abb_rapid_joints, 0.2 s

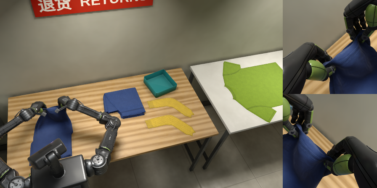R joints 80 32 -61 99 53 -72 44, 586 -62 176, 21 19 -96, 92 30 26, 0, tips 19 44 123, 22 58 126, 4 53 124, -13 50 122, -27 51 109. L joints 101 37 -91 100 64 -54 55, 584 57 176, 21 -20 -96, -91 33 -27, 0, tips 19 -45 123, 21 -60 127, 3 -56 125, -12 -50 121, -27 -52 109. Torso joints 298. Base. Camera -597 -155 1673, 59 -26 -77, -32 -95 8
T_ROB_R: MoveAbsJ [79.6,32.3,-60.6,99.0,53.4,-71.9,44.3], vmax, fine, tool0;
T_ROB_R: g_MoveTo 0.0;
T_ROB_R: Set_thumb [18.8,43.5,122.8];
T_ROB_R: Set_index [21.5,57.7,126.4];
T_ROB_R: Set_middle [4.1,53.1,124.2];
T_ROB_R: Set_ring [-12.5,49.8,121.8];
T_ROB_R: Set_little [-27.4,51.2,109.5];
T_ROB_L: MoveAbsJ [101.1,37.2,-90.5,99.5,64.0,-53.5,55.2], vmax, fine, tool0;
T_ROB_L: g_MoveTo 0.0;
T_ROB_L: Set_thumb [18.6,-44.8,122.7];
T_ROB_L: Set_index [21.3,-60.0,126.7];
T_ROB_L: Set_middle [3.3,-56.0,125.5];
T_ROB_L: Set_ring [-12.4,-50.4,121.2];
T_ROB_L: Set_little [-27.3,-52.0,109.3];
Set_torso [298.5];
Set_base [0.0,0.0,0.0];

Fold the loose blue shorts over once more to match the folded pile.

T_ROB_R: MoveAbsJ [79.6,32.4,-60.5,99.3,53.3,-72.0,44.5], vmax, fine, tool0;
T_ROB_R: Set_thumb [17.1,54.2,118.7];
T_ROB_R: Set_index [20.5,45.7,122.1];
T_ROB_R: Set_middle [4.3,52.0,123.1];
T_ROB_R: Set_ring [-12.5,50.0,121.7];
T_ROB_R: Set_little [-27.3,51.1,109.5];
T_ROB_L: MoveAbsJ [101.3,37.3,-90.5,99.9,64.0,-53.7,55.4], vmax, fine, tool0;
T_ROB_L: Set_thumb [16.6,-53.9,119.0];
T_ROB_L: Set_index [20.4,-46.6,121.8];
T_ROB_L: Set_middle [4.6,-51.3,123.6];
T_ROB_L: Set_ring [-12.4,-50.3,121.2];
T_ROB_L: Set_little [-27.1,-52.8,109.3];
Set_base [-2.7,0.0,0.0];
